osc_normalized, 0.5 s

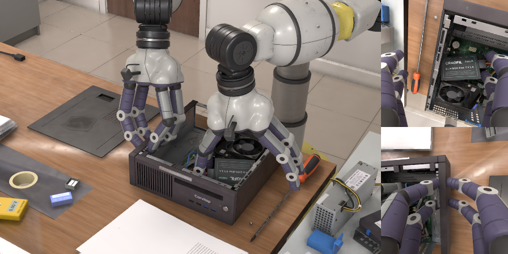R 1000 117 80, 29 22 -93, 11 -97 -19, 9, tips 28 -20 234, 29 15 232, -29 20 232, -29 -7 232. L 932 369 64, -11 16 -98, 32 -93 -18, 202, tips 29 116 234, 29 -115 234, -29 -116 235, -29 115 234. Camera 1924 924 930, -67 -50 -55, -61 79 2

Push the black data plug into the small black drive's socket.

[0.000, 0.000, 0.000, 0.000, 0.000, 0.000, 1.00, 0.000, 0.000, 0.000, 0.000, 0.000, 0.000, 0.000, 0.000, 0.000, 0.000, 0.000, 0.000, -0.014, -0.018, -0.002, 0.000, 0.000, 0.000, -0.99, 0.001, -0.004, 0.006, 0.000, 0.000, 0.000, 0.000, 0.000, 0.000, 0.000, 0.003, 0.006]
